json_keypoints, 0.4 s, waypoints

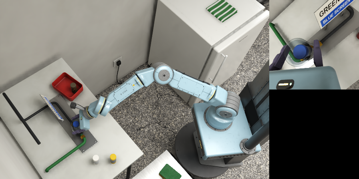R 860 -16 113, 78 0 -63, 1 -100 1, 67. Base. Camera 707 643 1583, -11 -48 -87, -99 13 5
{"arm": {"points": [766.4, -16.2, 188.1, 859.5, 27.6, 112.5, 860.4, -59.8, 113.4]}, "base": [0.0, 0.0, 0.000]}

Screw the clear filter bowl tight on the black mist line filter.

{"arm": {"points": [788.8, -51.4, 188.3, 853.8, 29.0, 113.3, 892.5, -49.4, 113.7]}}
